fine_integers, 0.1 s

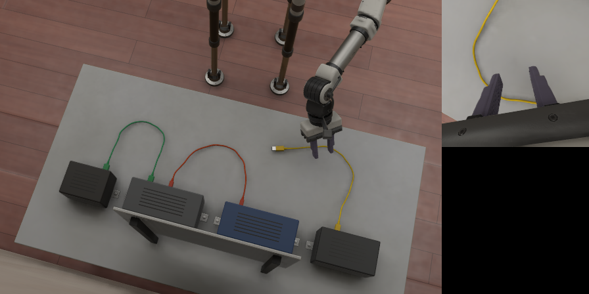R 722 276 68, 50 26 -83, 49 -87 2, 40. Base. Camera 1203 46 1509, -30 -5 -95, -15 99 -1
72220,27614,6841,-27909,-7408,-8630,3961,0,0,0

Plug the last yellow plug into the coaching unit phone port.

72356,26798,7340,-28951,-4926,-9034,3961,1,0,0
